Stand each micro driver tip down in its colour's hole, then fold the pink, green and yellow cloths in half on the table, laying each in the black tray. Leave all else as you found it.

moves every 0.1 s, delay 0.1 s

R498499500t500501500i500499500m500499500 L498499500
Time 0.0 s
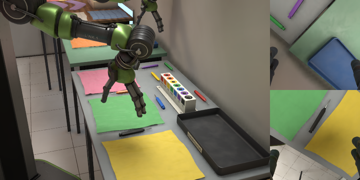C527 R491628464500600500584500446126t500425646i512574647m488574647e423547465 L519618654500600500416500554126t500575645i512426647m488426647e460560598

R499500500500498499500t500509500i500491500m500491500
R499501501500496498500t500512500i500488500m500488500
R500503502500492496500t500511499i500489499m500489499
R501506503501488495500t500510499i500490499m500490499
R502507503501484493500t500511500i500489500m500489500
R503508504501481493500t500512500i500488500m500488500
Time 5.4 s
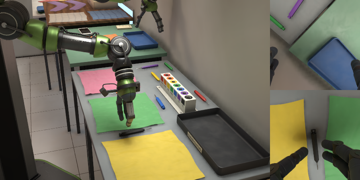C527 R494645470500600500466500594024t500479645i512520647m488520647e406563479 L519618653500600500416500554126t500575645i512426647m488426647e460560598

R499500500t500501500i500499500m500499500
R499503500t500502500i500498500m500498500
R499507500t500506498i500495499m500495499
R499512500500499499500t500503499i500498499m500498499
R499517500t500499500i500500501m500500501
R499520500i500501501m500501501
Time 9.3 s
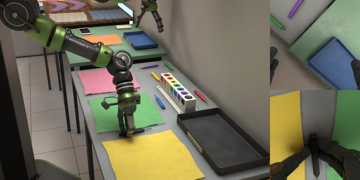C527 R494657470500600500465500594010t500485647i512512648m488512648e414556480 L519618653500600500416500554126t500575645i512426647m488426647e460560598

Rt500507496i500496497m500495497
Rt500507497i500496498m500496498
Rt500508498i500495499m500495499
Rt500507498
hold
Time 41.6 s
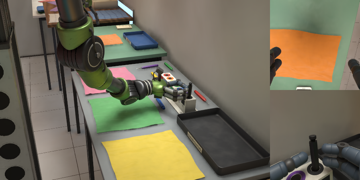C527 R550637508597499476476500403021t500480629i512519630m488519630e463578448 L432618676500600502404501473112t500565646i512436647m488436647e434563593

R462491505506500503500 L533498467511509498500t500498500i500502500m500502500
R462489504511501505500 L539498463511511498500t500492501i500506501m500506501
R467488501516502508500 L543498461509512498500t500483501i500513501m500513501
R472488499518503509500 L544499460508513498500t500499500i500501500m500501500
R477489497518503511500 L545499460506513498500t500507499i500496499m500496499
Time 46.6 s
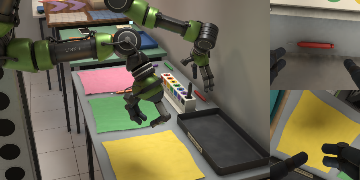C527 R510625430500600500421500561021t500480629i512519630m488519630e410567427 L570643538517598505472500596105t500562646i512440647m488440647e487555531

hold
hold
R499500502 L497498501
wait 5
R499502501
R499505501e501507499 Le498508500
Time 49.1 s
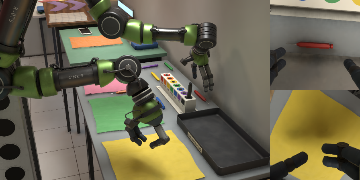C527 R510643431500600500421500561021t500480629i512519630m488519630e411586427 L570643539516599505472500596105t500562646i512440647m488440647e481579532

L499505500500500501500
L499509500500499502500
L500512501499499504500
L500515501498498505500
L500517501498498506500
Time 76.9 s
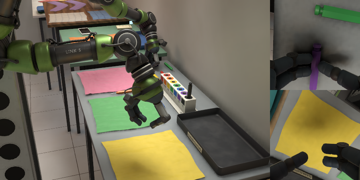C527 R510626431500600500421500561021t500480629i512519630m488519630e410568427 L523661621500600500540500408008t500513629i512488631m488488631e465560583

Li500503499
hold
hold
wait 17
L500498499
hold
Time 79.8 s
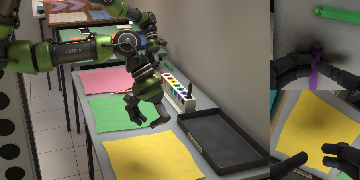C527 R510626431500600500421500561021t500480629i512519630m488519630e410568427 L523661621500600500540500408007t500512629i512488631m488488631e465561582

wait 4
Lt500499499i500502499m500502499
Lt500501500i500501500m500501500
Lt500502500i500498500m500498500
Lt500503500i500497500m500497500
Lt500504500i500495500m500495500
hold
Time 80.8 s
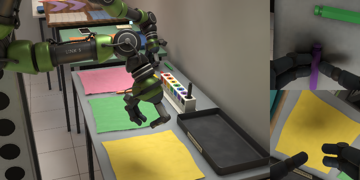C527 R510626431500600500421500561021t500480629i512519630m488519630e410568427 L523661621500600500540500408011t500515629i512486631m488486631e465561582

hold
Lt500501500
Lt500501500
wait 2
L499499499498500500500
L499499500497500499500
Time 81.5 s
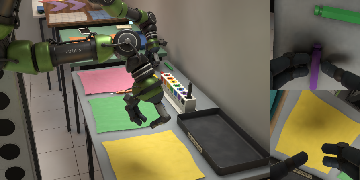C527 R510626431500600500421500561021t500480629i512519630m488519630e410568427 L523661620500600500540500408018t500518629i512483631m488483631e465560583

L499499500495500498500
L499500500495500498500
L499499500495500498500
L499499499496500498500
L499499499497500498500e513477519
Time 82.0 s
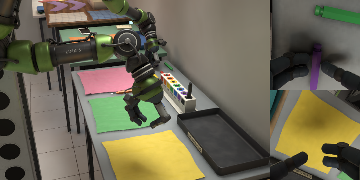C527 R510626431500600500421500561021t500480629i512519630m488519630e410568427 L523661621502600494540493409018t500518629i512483631m488483631e468555589

L498499498e516471523
L498498498498500499500e515474519
Le509485511
hold
L499498498499500500500e496507496
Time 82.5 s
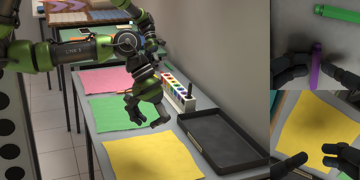C527 R510626431500600500421500561021t500480629i512519630m488519630e410568427 L523661620504600491540490409018t500518629i512483631m488483631e472547595

Le494509494
hold
hold
hold
hold
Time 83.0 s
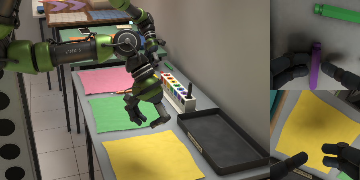C527 R510626431500600500421500561021t500480629i512519630m488519630e410568427 L523661620504599490540490409018t500518629i512483631m488483631e471549593

L499499499
hold
hold
L498499499
hold
hold
L499499498
hold
L499499498
hold
hold
hold
L499499499
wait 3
L499499498
hold
L498500498
hold
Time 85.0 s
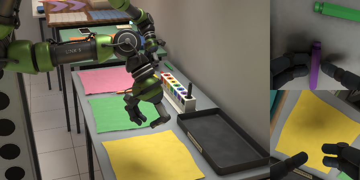C527 R510626431500600500421500561021t500480629i512519630m488519630e410568427 L522661620504599490540490409018t500518629i512483631m488483631e471549593

hold
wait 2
Lt500495500i500506499m500506499
hold
Lt500495500i500505500m500505500
Lt500501500i500502500
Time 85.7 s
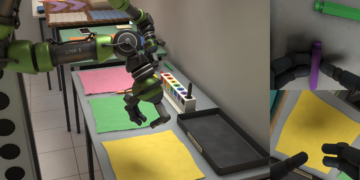C527 R510626431500600500421500561021t500480629i512519630m488519630e410568427 L522661620504599490540490409010t500515630i512487630m488487631e471550593

Lt500498498i500501499m500501499
Lt500496497i500502498m500502498
Lt500494497i500503498m500503498
Lt500497499i500502499m500502499
L499499498
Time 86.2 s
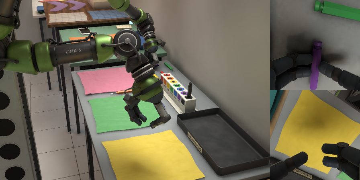C527 R510626431500600500421500561021t500480629i512519630m488519630e410568427 L522661620504599490540490409008t500513628i512488630m488488630e471550593

hold
hold
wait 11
L499499499
hold
hold
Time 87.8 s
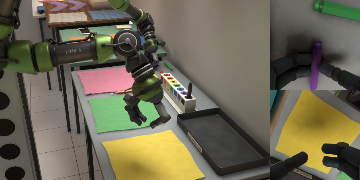C527 R510626431500600500421500561021t500480629i512519630m488519630e410568427 L522661620504599490540490409008t500513629i512488630m488488630e471550593

L499498499e495508495
L499497499e493511492
Le492513491
L500496499
hold
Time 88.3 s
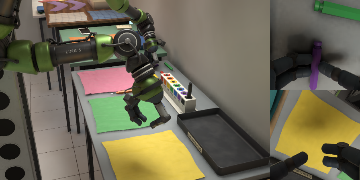C527 R510626431500600500421500561021t500480629i512519630m488519630e410568427 L522661620504599490540490409008t500513629i512488630m488488630e468553590

Li500502499m500503498
L499498499
Lm500502499
Lt500497499m500503499
Li500503499
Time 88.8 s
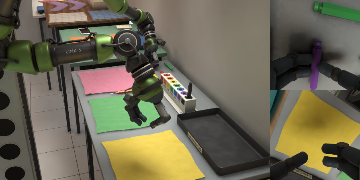C527 R510626431500600500421500561021t500480629i512519630m488519630e410568427 L522660620504599490540490409007t500513629i512488630m488489630e467554589

Lt500496498
Li500504498m500504498
hold
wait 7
L499498499
L499497499
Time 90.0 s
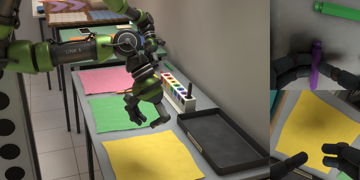C527 R510626431500600500421500561021t500480629i512519630m488519630e410568427 L522660620504599490540490409007t500512628i512489630m488489630e467555589

L499496499
L500495499
L500492499
L499490499
L499490499
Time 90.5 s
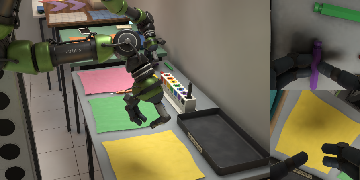C527 R510626431500600500421500561021t500480629i512519630m488519630e410568427 L522659620504599490540490409007t500512628i512489630m488489630e465558587

L499491499
hold
hold
hold
hold
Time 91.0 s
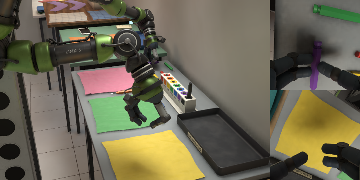C527 R510626431500600500421500561021t500480629i512519630m488519630e410568427 L522657620504599490540490409007t500512628i512489630m488489630e464560585

L499495499
L498491498
L497485496
L497480494500500499500
L497478493503500496500
L497479491506500493500
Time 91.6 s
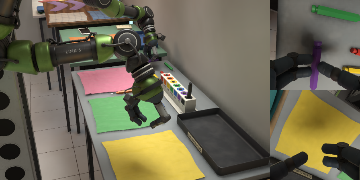C527 R510626431500600500421500561021t500480629i512519630m488519630e410568427 L522651619505599491540490409007t500512628i512489630m488489630e459565580

L496480489509501489500
L497480487511501485500t500497499m500505497
L497478483512502483500
L497476480512502481500
L498474475512503481500
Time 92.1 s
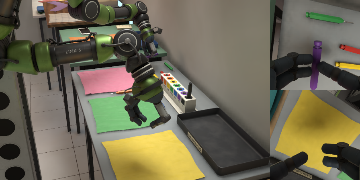C527 R510626431500600500421500561021t500480629i512519630m488519630e410568427 L521643614524597505537496407007t500513629i512489630m488489630e445575564

L499473471510504480500
L500473466509505479500
L501474463508506479500
L502475459507507479500
L504476457506508479500
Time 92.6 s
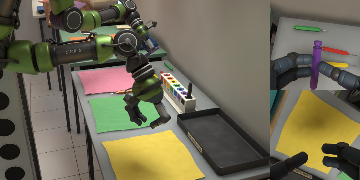C527 R510626431500600500421500561021t500480629i512519630m488519630e411568427 L522633601550585514530498405007t500513629i512489630m488489630e431580547

L505477454505508479500
L506478452504509479500
L507480450504509479500
L508481448503510479500
L510483447502510479500
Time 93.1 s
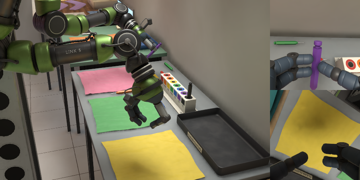C527 R510626431500600500421500561021t500480629i512519630m488519630e411568427 L525624582574567511517498402007t500513629i512489630m488489630e418580534

L511484446501510479500
L512486445500510479500
L513488445500510480500
L514490445500510480500
L515491446500510481500
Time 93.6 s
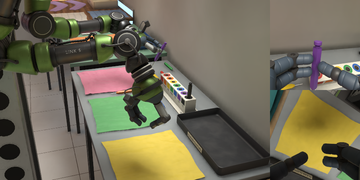C527 R510626431500600500421500561021t500480629i512519630m488519630e411568427 L531618560590544501503496400007t500513629i512489630m488489630e410578530

L516492446499510481500
L517494446499510481500
L518497446499509482500
L520499446499508482500
L521501446500506483500
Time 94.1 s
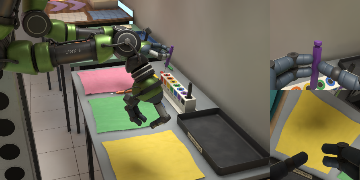C527 R510626431500600500421500561021t500480629i512519630m488519630e411568427 L539615538597519489490496401007t500513629i512489630m488489630e408579535

L523504447500504484500
L523508451501502487500
L523511457501501489500
L519514468501500492500
L515514478
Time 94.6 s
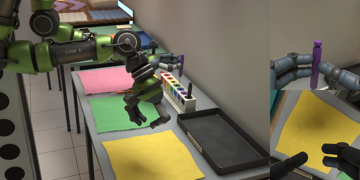C527 R510626431500600500421500561021t500480629i512519630m488519630e411568427 L548618519599501486486499401007t500513629i512489630m488489630e417580540

L509510488501500498500
L504505494
hold
hold
hold
hold
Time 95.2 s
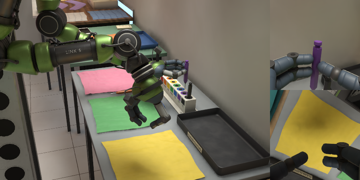C527 R510626431500600500421500561021t500480629i512519630m488519630e411568427 L550620516599500486486500401007t500513629i512489630m488489630e421580541

hold
hold
L500500501
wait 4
L500500501
L500502501
L500504502
L500506502
L499507501
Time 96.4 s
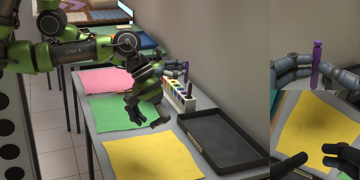C527 R510626431500600500421500561021t500480629i512519630m488519630e411568427 L551621517599500486486500401007t500513629i512489630m488489630e422580540

L499507501
L499507500
L499507500
L499507500500500501500
L499507500
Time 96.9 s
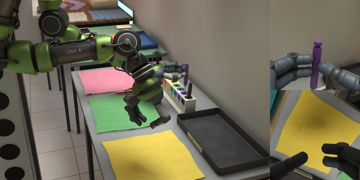C527 R510626431500600500421500561021t500480629i512519630m488519630e411568427 L550624517599500486486500401007t500513629i512489630m488489630e424580541

L500507500t500497499i500505497
L500507500
L500507500
L499507500
L499507500
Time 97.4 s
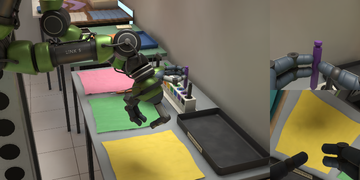C527 R510626431500600500421500561021t500480629i512519630m488519630e411568427 L551627517599500486486500401007t500513629i512489630m488489630e426580541

L499507500
L499507500
L499507500
L499507500
L499507500
